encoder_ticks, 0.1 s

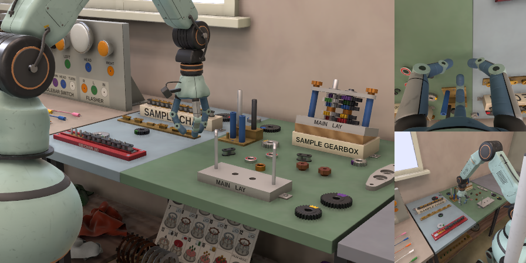R joints 1 31 103 -1 38 -55, 477 -14 61, -1 -1 -100, 59 81 -1, 33, tips 0 -25 146, 21 13 147, -21 12 147. Torso joints 258. Base. Camera -635 -969 480, 73 62 -28, 64 -77 -1
2063,2403,3217,2041,2477,1423,33,0,-25,146,21,13,147,-21,12,147,258,0,0,2048

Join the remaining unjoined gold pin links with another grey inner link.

2124,2432,3164,2063,2494,1255,33,0,-25,146,21,13,147,-21,12,146,258,0,0,2048
